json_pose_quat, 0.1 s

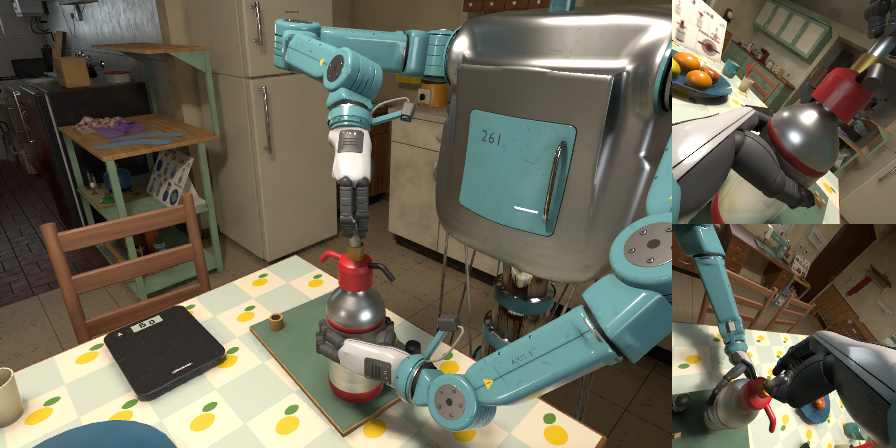R 448 -33 319, 0 1 -100, 70 71 1, 13, tips 15 33 124, 24 59 125, 6 62 125. L 446 -40 133, -48 -86 -17, -87 49 0, 88, tips 15 6 124, 21 -98 125, 3 -97 127. Base. Camera 814 421 594, -53 -73 -42, -80 59 -2
{"right": {"position": [0.448, -0.033, 0.319], "rotation": [0.000, 0.379, 0.925, 0.003], "gripper": 0.013, "thumb": [0.015, 0.033, 0.124], "index": [0.024, 0.059, 0.125], "middle": [0.006, 0.062, 0.125]}, "left": {"position": [0.446, -0.040, 0.133], "rotation": [0.555, 0.388, -0.659, 0.326], "gripper": 0.088, "thumb": [0.015, 0.006, 0.124], "index": [0.021, -0.098, 0.125], "middle": [0.003, -0.097, 0.127]}, "base": [0.000, 0.000, 0.000]}

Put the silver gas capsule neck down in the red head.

{"right": {"gripper": 0.018, "thumb": [0.015, 0.029, 0.124], "index": [0.024, 0.064, 0.125], "middle": [0.006, 0.066, 0.125]}, "left": {"position": [0.447, -0.040, 0.133], "rotation": [0.554, 0.389, -0.660, 0.325], "gripper": 0.073, "thumb": [0.017, -0.028, 0.125], "index": [0.021, -0.072, 0.127], "middle": [0.004, -0.082, 0.126]}}
